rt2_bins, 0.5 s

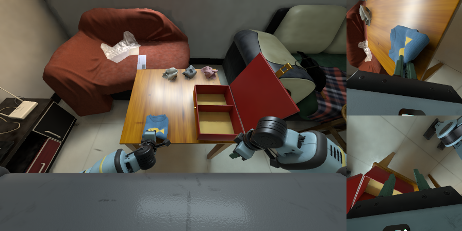R 344 -279 697, 0 1 -100, -71 71 1, 50. L 464 107 610, 75 -1 -66, -66 0 -75, 7. Base. Head 0 58. Camera 207 0 1217, 53 0 -85, 0 -100 0

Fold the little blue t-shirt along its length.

0 128 128 128 128 128 128 139 104 128 103 128 107 128 238 128 128 128 128 128
